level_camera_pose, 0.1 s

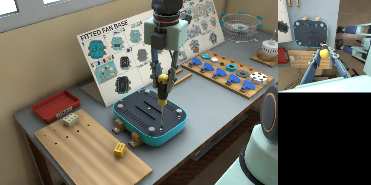R 64 432 634, 0 100 0, 87 0 -50, 31. Base. Camera 1469, -1 59 81, 100 1 0
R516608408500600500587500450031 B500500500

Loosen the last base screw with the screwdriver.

R516608409500600501553501415022
